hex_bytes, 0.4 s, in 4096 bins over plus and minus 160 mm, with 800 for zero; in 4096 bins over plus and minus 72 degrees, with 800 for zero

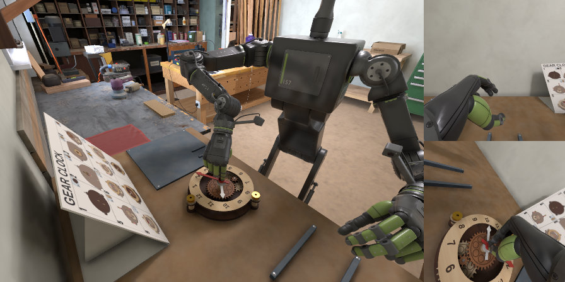R 39 434 462, 0 100 -1, -27 -1 -96, 0, tips 13 39 124, 19 48 125, 6 44 66, -10 41 58, -22 41 53. L 256 332 203, -81 58 -7, 34 58 74, 50, tips 15 -15 124, 23 -79 126, 6 -79 125, -10 -41 66, -21 -39 59. Base. Camera 1362, 1 54 84, 100 -2 0

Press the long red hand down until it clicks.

806812701800800800FEE8248DA76C83671C75780080581680280F80180080C8017F07F48188008008007B7800800800800800800800800800800800800800800800800800800
